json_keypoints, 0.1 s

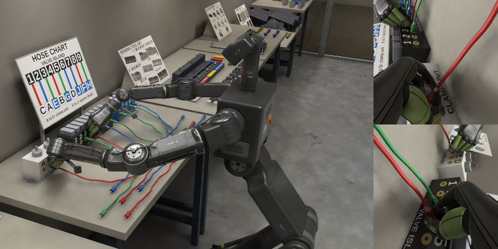R 695 41 905, 56 4 -83, -1 100 4, 0, tips 22 39 123, 16 61 125, 6 45 63, -10 43 56, -22 42 51. L 690 334 886, 61 1 -80, -3 100 0, 3, tips 18 -34 106, 18 -58 108, 6 -46 62, -10 -43 56, -22 -41 50. Base. Camera -299 1544 1804, 31 -85 -43, -93 -36 5
{"right": {"points": [628.4, 36.6, 1004.4, 695.2, 31.1, 904.4, 695.1, 51.1, 905.2], "thumb": [22.1, 39.1, 123.0], "index": [16.3, 60.8, 125.2], "middle": [6.4, 44.7, 62.7], "ring": [-10.1, 42.8, 55.7], "little": [-21.9, 42.1, 50.9]}, "left": {"points": [617.6, 332.5, 981.4, 690.1, 345.6, 885.9, 690.7, 322.7, 886.0], "thumb": [18.1, -34.0, 105.8], "index": [18.2, -58.3, 107.8], "middle": [6.4, -45.5, 62.4], "ring": [-10.2, -43.5, 55.5], "little": [-22.1, -41.5, 50.4]}, "base": [0.0, 0.0, 0.000]}

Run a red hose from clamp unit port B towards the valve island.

{"right": {"points": [625.5, 35.7, 1000.4, 692.5, 29.4, 900.5, 692.6, 49.4, 901.3], "thumb": [18.7, 63.2, 111.4], "index": [20.7, 33.2, 112.4], "middle": [6.3, 44.1, 63.3], "ring": [-10.6, 42.4, 56.0], "little": [-21.5, 41.9, 51.2]}, "left": {"points": [620.4, 332.1, 982.9, 693.5, 343.8, 887.9, 694.1, 323.8, 888.0], "thumb": [16.3, -45.1, 99.8], "index": [20.3, -47.2, 101.7], "middle": [6.4, -45.6, 62.3], "ring": [-10.4, -43.2, 55.6], "little": [-21.8, -41.5, 50.5]}, "base": [0.2, 0.0, 0.000]}
